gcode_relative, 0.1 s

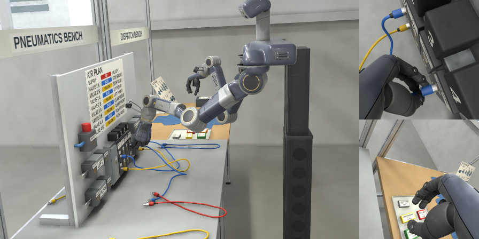R 414 -459 1150, 16 -13 -98, 77 -60 21, 27, tips 15 26 124, 24 68 126, 6 68 125, -10 40 66, -21 39 59. L 652 -10 971, 39 -46 -80, 1 -87 50, 0, tips 9 -40 122, 27 -57 126, 7 -49 123, -10 -42 56, -22 -42 51. Base. Camera 124 1813 1557, 16 -96 -24, -99 -15 -5

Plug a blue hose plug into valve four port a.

T1 G91 G1 X-0.4 Y0.0 Z0.1
